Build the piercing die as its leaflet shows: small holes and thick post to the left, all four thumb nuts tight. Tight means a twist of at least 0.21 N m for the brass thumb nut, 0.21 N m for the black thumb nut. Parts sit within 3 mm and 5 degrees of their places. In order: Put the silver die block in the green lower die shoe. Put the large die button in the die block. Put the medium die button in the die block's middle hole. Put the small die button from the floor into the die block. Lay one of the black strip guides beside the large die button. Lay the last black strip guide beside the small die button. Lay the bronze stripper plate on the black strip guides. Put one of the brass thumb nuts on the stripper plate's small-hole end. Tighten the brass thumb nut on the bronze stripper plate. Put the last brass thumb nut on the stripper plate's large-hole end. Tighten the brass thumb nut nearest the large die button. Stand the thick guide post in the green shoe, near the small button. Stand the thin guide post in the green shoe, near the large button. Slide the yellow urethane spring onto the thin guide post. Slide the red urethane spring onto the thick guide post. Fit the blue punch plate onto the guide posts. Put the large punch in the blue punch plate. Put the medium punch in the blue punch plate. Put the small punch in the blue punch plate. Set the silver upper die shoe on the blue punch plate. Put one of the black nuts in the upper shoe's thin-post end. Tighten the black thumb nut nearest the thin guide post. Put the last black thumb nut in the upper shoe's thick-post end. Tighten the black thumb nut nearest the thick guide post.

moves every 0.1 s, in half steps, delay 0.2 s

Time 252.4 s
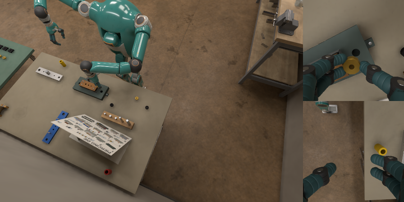C567 R322733481500600499462499408053t500464645i512534646m488534646e307675555 L399759392499600499568500427018t500517646i512482646m488481646e473715403

L460508497498438501500
L471516497499454503500
L486512497501474502500
L497504499
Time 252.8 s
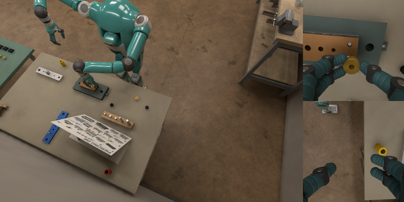C567 R322733481500600499462499408053t500464645i512534646m488534646e307675555 L389760391500600499595500469018t500517646i512482646m488481646e462714405

hold
hold
hold
L500502500
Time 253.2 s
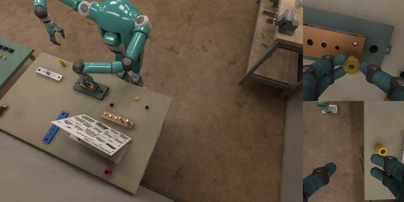C567 R322733481500600499462499408053t500464645i512534646m488534646e307675555 L388761391499600499597500476018t500517646i512482646m488481646e460715406

L501506502501500497500
L501508502
L498510501
L500510500
L500510500
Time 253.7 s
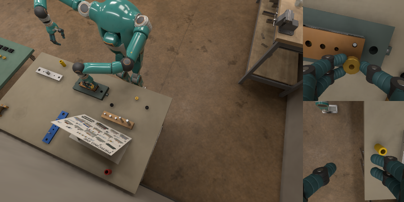C567 R322733481500600499462499408053t500464645i512534646m488534646e307675555 L388762391501600499597499476018t500517646i512482646m488481646e460715406

L500510500
L500510500
L500506500
hold
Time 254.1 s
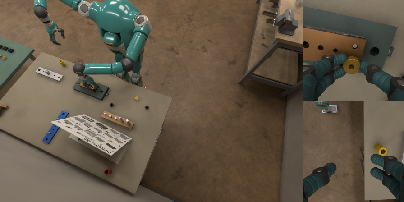C567 R322733481500600499462499408053t500464645i512534646m488534646e307675555 L388764391501600499597499476018t500517646i512482646m488481646e460716406

hold
L500504500499548498500t500492497i500506497m500507498
L499504498499598498500
L499502498500616500500i500506498
L497502499500616500500
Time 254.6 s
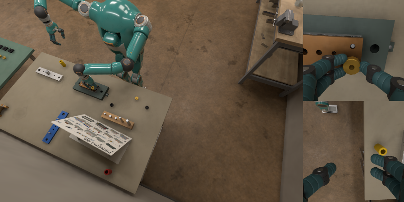C567 R322733481500600499462499408053t500464645i512534646m488534646e307675555 L388765391501600499588499453018t500517645i512483646m488482646e460716406

L497502499498616501500
L498502501498616501500
L498502501499616498500
L496502502499618498500
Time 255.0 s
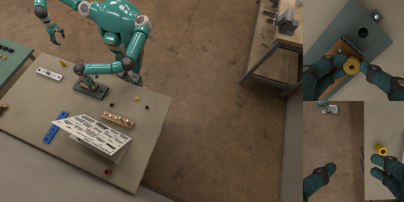C567 R322733481500600499462499408053t500464645i512534646m488534646e307675555 L388765391499600499521499402018t500517645i512483646m488482646e461714406

L496502502499618498500
L497502503498618501500
L497502503498618501500
L497502503500618500500
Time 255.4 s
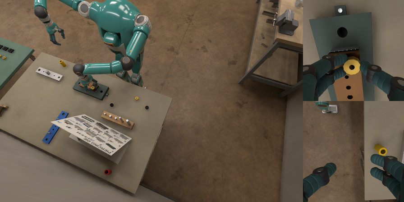C567 R322733481500600499462499408053t500464645i512534646m488534646e307675555 L387765391500600499439499421018t500517645i512483646m488482646e460712406

L497502503499616498500
L498502505499616498500
L500502504500618500500e500504500
L500502504500618500500
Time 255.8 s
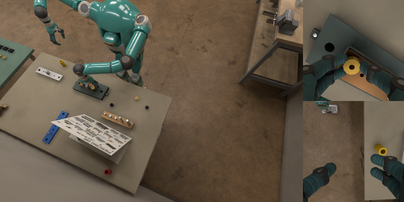C567 R322733481500600499462499408053t500464645i512534646m488534646e307675555 L387765391499600500400499496018t500517645i512483646m488482646e460710406

L502502506498618501500
L502502504498616501500
L502502504500616500500
L503502503499616498500
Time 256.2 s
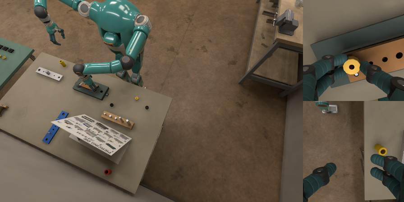C567 R322733481500600499462499408053t500464645i512534646m488534646e307675555 L387765392499600500434499575018t500517645i512482646m488482646e461710405

L503502503499618498500
L503502503500618500500
L503502501500616500500
L503502501499616498500
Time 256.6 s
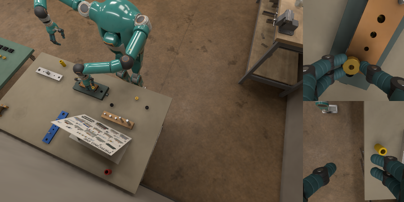C567 R322733481500600499462499408053t500464645i512534646m488534646e307675555 L387765392500600500504500600017t500517645i512482646m488481646e461709405

L502502499499618498500
L502502499500610500500
L502502499500566500500
L500502500500524500500
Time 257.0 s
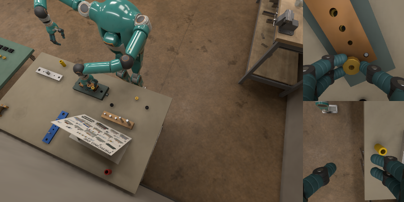C567 R322733481500600499462499408053t500464645i512534646m488534646e307675555 L388765392501600500585499552017t500517645i512482646m488481646e461708405

hold
hold
Lt500494498i500505498m500505498
L497500499502490499500t500498500i500502500m500502500
L497500499502450499500t500501500i500499500m500499500
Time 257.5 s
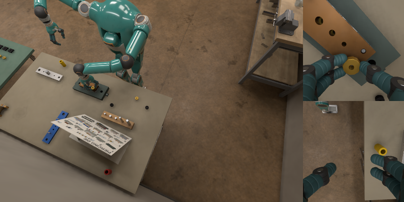C567 R322733481500600499462499408053t500464645i512534646m488534646e307675555 L388765392501600500594500534017t500517645i512482646m488481646e461707405

L498500501500406500500t500502500i500497500m500498500
L498500501500386500500t500503499i500496500m500496500
L499500498500382500500i500496500
L499500498501382502500m500498500e502510499
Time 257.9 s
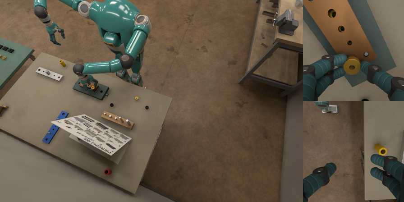C567 R322733481500600499462499408053t500464645i512534646m488534646e307675555 L388765392501600501582499557020t500518646i512482646m488481646e460707405

L500500500501384502500t500503500i500499500m500501500
L500500500500384500500m500501500
L500500500500382500500
L498500501503382501500m500499500
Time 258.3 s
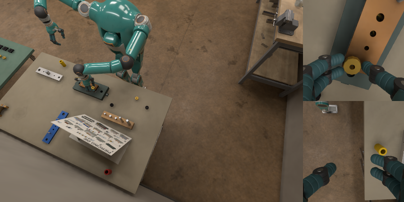C567 R322733481500600499462499408053t500464645i512534646m488534646e307675555 L388765392500600501497499600026t500521645i512478646m488478646e461709405

L497500499503382501500
L499500498500382500500
L500502500500384500500
L500500500501384502500
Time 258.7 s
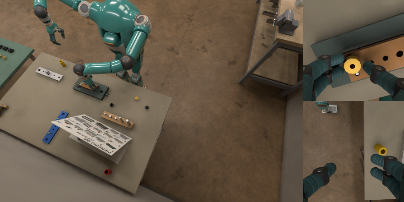C567 R322733481500600499462499408053t500464645i512534646m488534646e308675555 L387765392499600501420499560028t500523645i512478646m488478646e461710405

L499500498500384500500e498512501
L499500498502382499500
L500502500503382501500
L502498499500384500500
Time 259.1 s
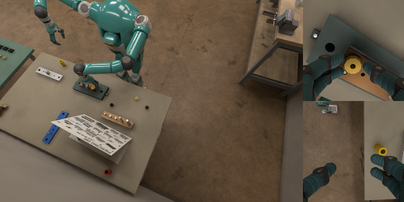C567 R322733481500600499462499408053t500464645i512534646m488534646e308675555 L387765391499600499403499477029t500523645i512478646m488477646e461711405

L502500499500384500500
L500500500501382502500
L500502500503382501500
L500502500502382499500
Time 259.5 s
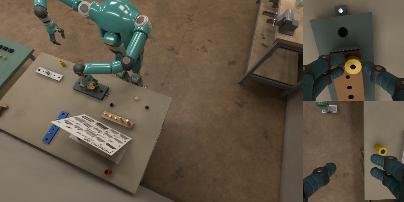C567 R322733481500600499462499408053t500464645i512534646m488534646e308675555 L387765391499600499457498410029t500523645i512478646m488477646e461712405

L502500499502384499500
L503498501500384500500
L501500502500382500500
L501502502500382500500e496516506
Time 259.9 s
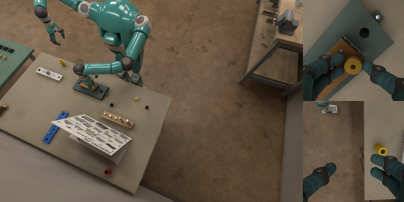C567 R322733481500600499462499408053t500464645i512534646m488534646e308675555 L388765391500600499543499410029t500523645i512478646m488477646e460714406

L500500500501390502500
L500500500501432502500
L500502500502478499500
hold
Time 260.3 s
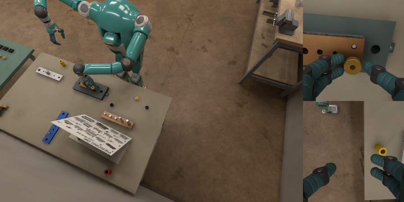C567 R322733481500600499462499408053t500464645i512534646m488534646e307675555 L388765391501600499597499474029t500523645i512478646m488477646e460716407

L500500500500500500500
hold
hold
L502498499t500497500i500503500m500504500
Lt500496500i500504500
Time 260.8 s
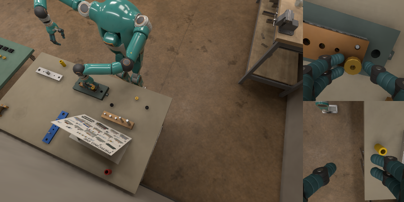C567 R322733481500600499462499408053t500464645i512534646m488534646e307675555 L388765391501600500599499484029t500523645i512478646m488477646e459717407

L500498500500502500500t500496500m500504500
L500498500500510500500t500496500i500504500m500504500
L499500498500550500500t500496500i500504500m500505500
L499500498498594501500t500501500i500504500m500499500
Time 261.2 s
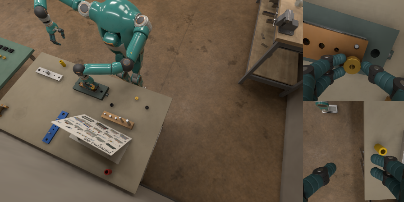C567 R322733481500600499462499408053t500464645i512534646m488534646e307675555 L388765391501600500598499483022t500520645i512481646m488481646e460717407

L499500498497614499500t500497499i500502499m500502499
L499500498499616498500t500491497i500506498m500506498
L500500500500616500500t500485494i500510496m500511496
L498500501500618500500t500485494m500511496
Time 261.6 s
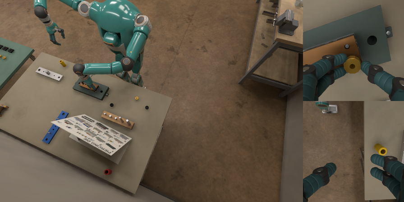C567 R322733481500600499462499408053t500464645i512534646m488534646e307675555 L388765391501600499565498424020t500519645i512482647m488481646e460715406

L498500501497618499500i500511496m500512496
L498500501498618501500
L498500501500618500500
L498500501499618498500
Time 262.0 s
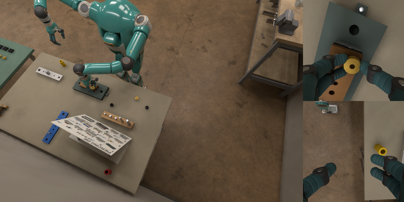C567 R322733481500600499462499408053t500464645i512534646m488534646e307675555 L387765391500600498482498402017t500518645i512483646m488483646e460713406

L499500503497618499500
L499500503498618501500
L499500503500618500500
L501500502500618500500
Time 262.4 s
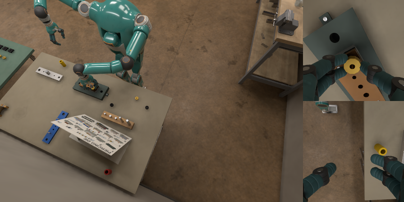C567 R322733481500600499462499408053t500464645i512534646m488534646e307675555 L387765391499600499412499452017t500518645i512483646m488483646e461711406

L501500502500618500500
L501500502497618499500
L501500502498616501500e500502500
L501500502500618500500
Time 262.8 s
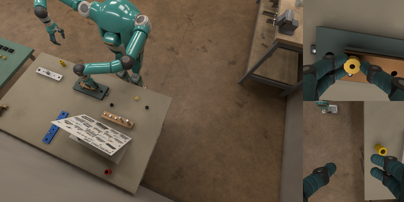C567 R322733481500600499462499408053t500464645i512534646m488534646e307675555 L387765392499600501407499538017t500518645i512483646m488483646e461709405

L501500502500618500500
L501500502500616500500
L503500501498616501500
L503500501497618499500
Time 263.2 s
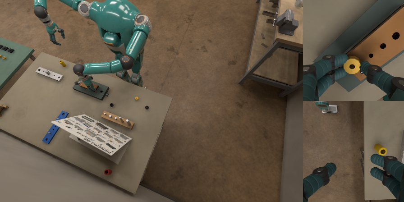C567 R322733481500600499462499408053t500464645i512534646m488534646e307675555 L387765392500600501471499596017t500517645i512483646m488483646e461709405

L502500499499618498500
L502500499499616498500
L502500499500618500500
L502500499500610500500
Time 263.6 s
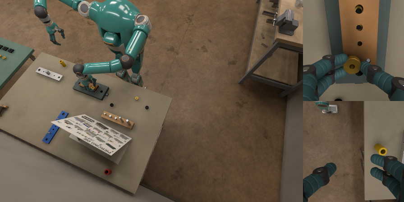C567 R322733481500600499462499408053t500464645i512534646m488534646e307675555 L388765392501600501546499589017t500517645i512483646m488483646e460708405

L500500500500568500500
L500500500500524500500t500488496i500509497m500509497
Lt500490497i500507498m500507498
hold
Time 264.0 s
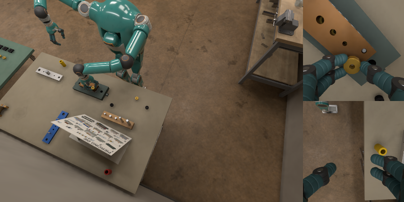C567 R322733481500600499462499408053t500464645i512534646m488534646e307675555 L388765391501600500594499534017t500517645i512483646m488483646e461707405

Lt500493497i500505498m500506498
L498498501t500497499i500502499m500502499
L498498501500492500500t500501500i500499500m500499500
L498498501500450500500t500502500i500498500m500498500
L499498503500406500500t500503500i500497500m500497500
L498500501500386500500i500497500
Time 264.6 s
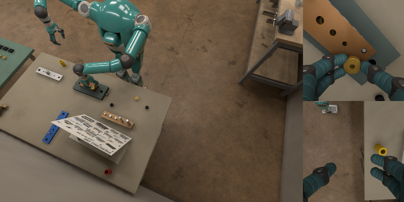C567 R322733481500600499462499408053t500464645i512534646m488534646e307675555 L388765391501600500593499536020t500519645i512482646m488481646e460707405

L500502500500382500500t500502500
L500502500501382502500e502512499
L500500500501382502500t500502500i500499500
L498500501500384500500i500499500m500499500
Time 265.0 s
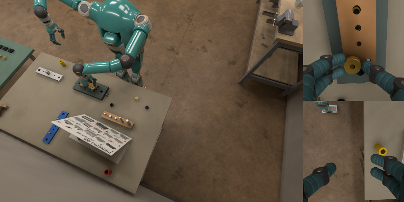C567 R322733481500600499462499408053t500464645i512534646m488534646e307675555 L388765392501600500541499591025t500521645i512479646m488479647e460707406

L497500499500382500500i500499500
L497500499503382501500i500499500
L500500500503384501500
L500500500500384500500
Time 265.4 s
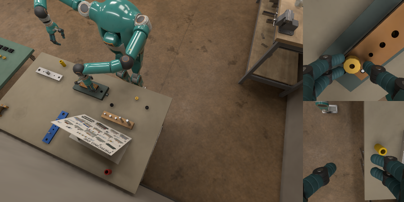C567 R322733481500600499462499408053t500464645i512534646m488534646e307675555 L387765392500600500454500589028t500523645i512478646m488478647e460709406

L499500498500382500500
L500500500501382502500
L500500500500382500500
L501500497502382499500e498510501
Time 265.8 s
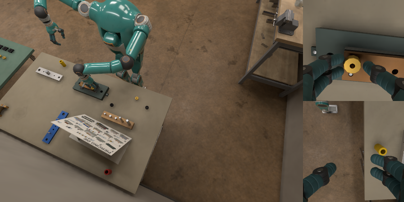C567 R322733481500600499462499408053t500464645i512534646m488534646e307675555 L387765392499600500402499521028t500523645i512478646m488478647e461710406

L499498498501382502500
L500500500500382500500
L502500499500384500500
L502502499503382501500
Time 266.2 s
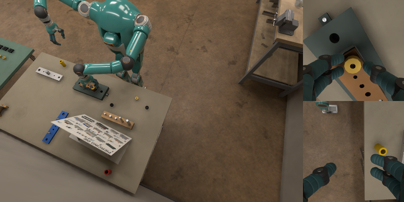C567 R322733481500600499462499408053t500464645i512534646m488534646e307675555 L387765391499600499423499437028t500523645i512478646m488478647e461712405

L502500499503382501500
L500500500500382500500
L501500502500382500500
L501500502502382499500e497514503
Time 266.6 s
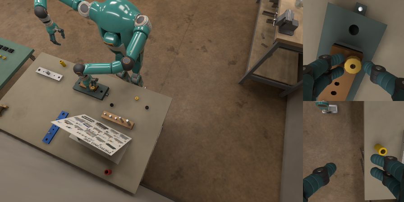C567 R322733481500600499462499408053t500464645i512534646m488534646e307675555 L388765391499600499500499400028t500523645i512478646m488478647e461713406

L500500500503382501500
L502500499500382500500
L501500502500390500500
L501500502500432500500
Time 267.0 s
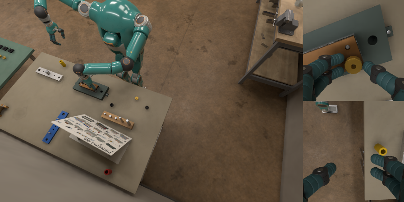C567 R322733481500600499462499408053t500464645i512534646m488534646e307675555 L388765391501600499578499437029t500523645i512478646m488478647e460715406

L500500500
hold
hold
Lt500496500i500504500m500504500
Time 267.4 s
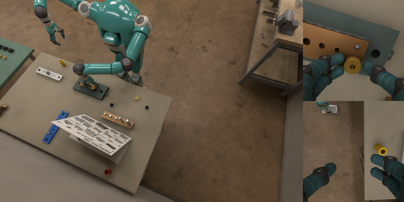C567 R322733481500600499462499408053t500464645i512534646m488534646e308675555 L388765391501600499599499485029t500523645i512478646m488478647e460716406

L502500499t500495500i500505500m500505500
L502502499500502500500t500495500m500505500
L500502500500510500500t500495500i500505500m500505500
L499500498500550500500t500499500i500501500m500501500
L499500498500594500500t500494498i500504499m500504499
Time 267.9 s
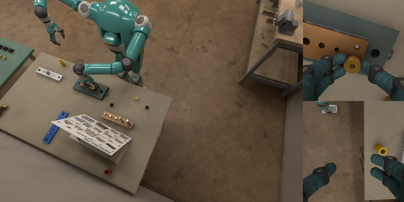C567 R322733481500600499462499408053t500464645i512534646m488534646e308675555 L388765391501600499599499484021t500520646i512481647m488481647e460716406

L499502498500614500500t500489495i500508497m500507497
L498500501500618500500t500486494i500511496m500510496
L498500501497618499500t500486494i500511496m500510496
L498500501497618499500
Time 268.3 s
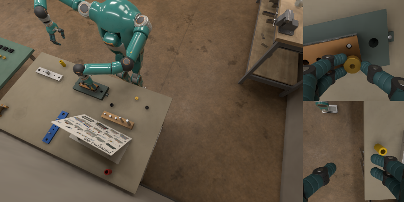C567 R322733481500600499462499408053t500464645i512534646m488534646e308675555 L388765391500600499573499432018t500518645i512482647m488483646e460715406

L498498501500616500500
L498500501500618500500
L498500501500618500500
L498498501497618499500
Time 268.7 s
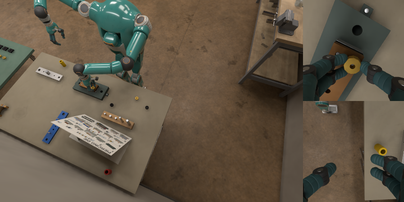C567 R322733481500600499462499408053t500464645i512534646m488534646e308675555 L387765391500600499494499400017t500518645i512483646m488484646e461712406

L498500501497618499500
L499500503500618500500
L499498503500618500500
L499500503498618501500
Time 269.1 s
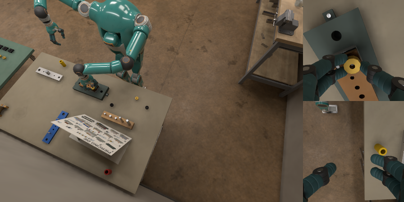C567 R322733481500600499462499408053t500464645i512534646m488534646e308675555 L387766391499600499418499442017t500517645i512483646m488484646e461711405

L499500503498618501500
L501498502500618500500
L501500502500618500500e498502501
L501500502500618500500
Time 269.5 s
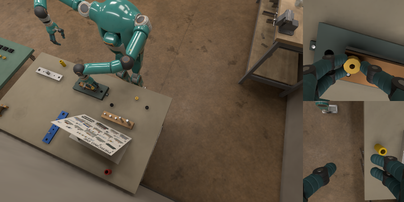C567 R322733481500600499462499408053t500464645i512534646m488534646e308675555 L387766392499600500401499516017t500517645i512483646m488484646e461709405

L501500502498618501500
L501500502498618501500
L500500500499618498500
L500500500499618498500
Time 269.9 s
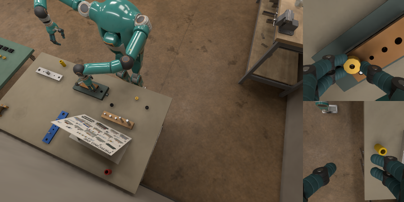C567 R322733481500600499462499408053t500464645i512534646m488534646e307675555 L387766392500600501461499592017t500517645i512483646m488483646e461709405

L500498500500618500500
L500498500500616500500
L500500500500616500500
L500500500500610500500
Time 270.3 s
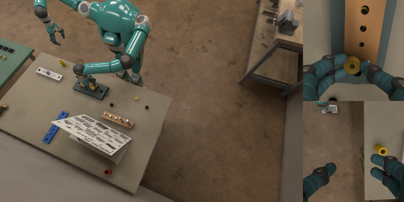C567 R322733481500600499462499408053t500464645i512534646m488534646e307675555 L388766392501600501547499588017t500517645i512483646m488483646e460708405

L500500500500570500500
L500500500500526500500
hold
hold
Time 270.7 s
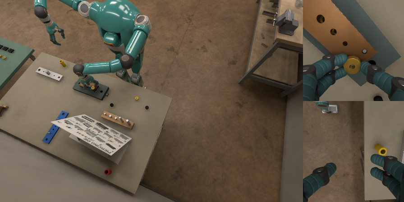C567 R322733481500600499462499408053t500464645i512534646m488534646e307675555 L388766391501600500594499534017t500517645i512483646m488483646e460707405

L499498503t500490496i500508497m500507498
L497498503498490501500t500497499i500503499m500502499
L497498503500450500500t500501500i500499500m500499500
L497498503501406502500t500502500i500498500m500498500
L498498501501386502500t500503500i500496500m500497500
